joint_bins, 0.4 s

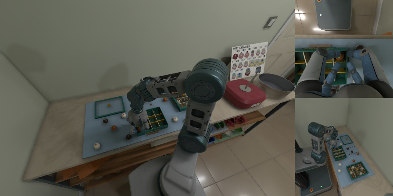R joints 44 -86 2 130 -7 48 1, 367 93 78, -6 6 -100, 69 72 0, 34, tips 0 -27 157, 27 0 157, 0 26 157, -27 0 157. Torso joints 512. Base. Camera 17 139 704, 66 -20 -73, -29 -96 0

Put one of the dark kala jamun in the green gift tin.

97 108 134 124 148 125 164 56 128 128 128 128 128 128 128 128 128 128 128 128 128 128 128 128
